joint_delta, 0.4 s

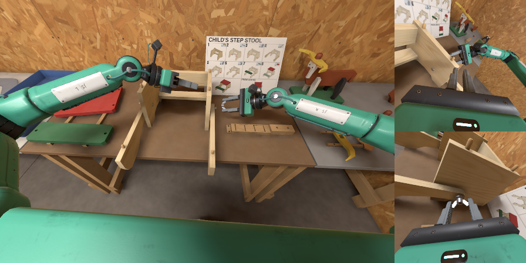R joints 77 50 -89 101 -61 27 99, 647 -91 104, 30 84 -46, 85 -1 53, 39. L joints 80 50 -75 112 -72 35 6, 589 48 237, 24 -88 -41, -78 -42 46, 13. Torso joints 602. Base. Camera 132 5 538, 63 4 -77, 6 -100 0

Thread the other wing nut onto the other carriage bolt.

R500500500500500500500490 L556484414483428474887494 B500500500
